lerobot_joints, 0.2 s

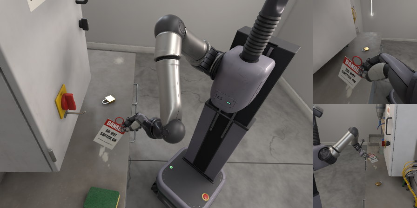R joints 129 9 36 102 103 96 44, 485 -179 1002, 58 -53 -62, -73 -67 -11, 0, tips 12 34 104, 19 44 104, 4 42 105, -9 36 47. Torso joints 766. Camera 765 151 1531, -59 -44 -68, -67 73 11
{"j1.pos": 129.4, "j2.pos": 9.0, "j3.pos": 35.7, "j4.pos": 101.6, "j5.pos": 103.1, "j6.pos": 95.8, "j7.pos": 44.0, "grip.pos": 0, "thumb_x.pos": 12.4, "thumb_y.pos": 34.4, "thumb_z.pos": 104.0, "index_x.pos": 19.5, "index_y.pos": 44.3, "index_z.pos": 104.4, "middle_x.pos": 4.1, "middle_y.pos": 41.7, "middle_z.pos": 104.7, "ring_x.pos": -8.7, "ring_y.pos": 35.8, "ring_z.pos": 46.8, "t1.pos": 765.7}

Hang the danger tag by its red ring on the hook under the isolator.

{"j1.pos": 133.8, "j2.pos": 13.0, "j3.pos": 35.4, "j4.pos": 105.9, "j5.pos": 97.8, "j6.pos": 94.6, "j7.pos": 25.3, "grip.pos": 0, "thumb_x.pos": 12.8, "thumb_y.pos": 46.2, "thumb_z.pos": 99.7, "index_x.pos": 18.4, "index_y.pos": 39.5, "index_z.pos": 102.3, "middle_x.pos": 5.0, "middle_y.pos": 36.0, "middle_z.pos": 101.8, "ring_x.pos": -8.6, "ring_y.pos": 35.3, "ring_z.pos": 47.1, "t1.pos": 765.7}
